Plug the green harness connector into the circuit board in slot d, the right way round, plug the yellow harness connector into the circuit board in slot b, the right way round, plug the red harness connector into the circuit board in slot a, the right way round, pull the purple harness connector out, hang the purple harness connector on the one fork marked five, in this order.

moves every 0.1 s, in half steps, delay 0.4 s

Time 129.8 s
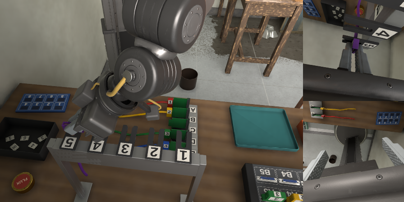C548 R465545392500600500402500479110e404470374 L461596317430571509488500401009e534537373

hold
hold
hold
hold
hold
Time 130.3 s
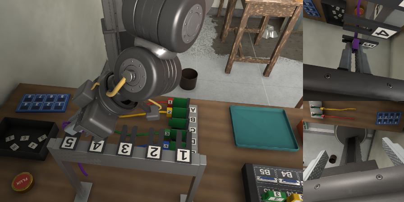C548 R465545392500600500402500479110e404470374 L462595317430571509488500401010e533537373

L509494511
L519486512
L534472512502498501500
L546460515
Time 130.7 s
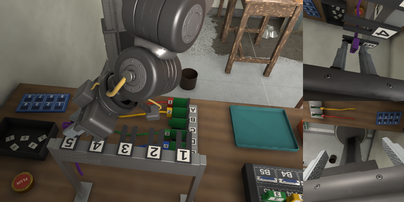C548 R465544392500600500402500479110e404470374 L462595317430571509488500401024e533537373

L558446521
L564440531
L569438537
L566440538
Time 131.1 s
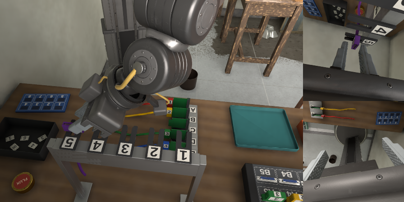C548 R465545392500600500402500479110e404470374 L466591318430571509489501401024e538536373

L551452532
L531468522
L513488514
hold
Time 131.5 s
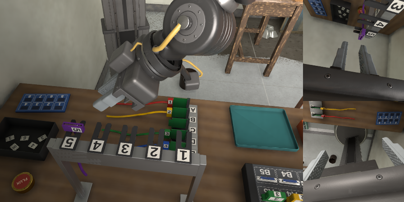C548 R465545392500600500402500479110e404470373 L478580321430571508489500401024e556531374

hold
hold
hold
hold
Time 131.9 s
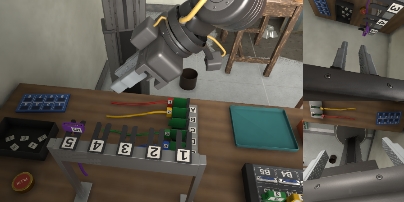C548 R465544392500600500402500479110e404470374 L486573325430571508489501401024e565528376

hold
hold
hold
hold
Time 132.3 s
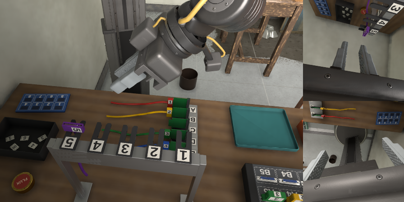C548 R465545392500600500402500479110e404470374 L486573325430571509488501401024e565528376

hold
hold
hold
hold
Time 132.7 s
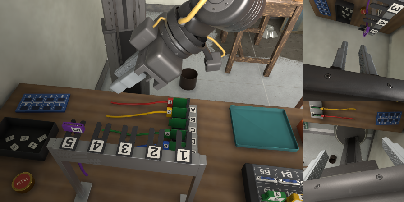C548 R465545392500600500402500479110e404470374 L486573325430571509488501401024e565528376

hold
hold
hold
hold
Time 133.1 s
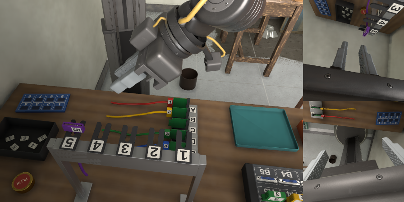C548 R465544392500600500402500479110e404470374 L486573325430571509488501401024e565528376

done
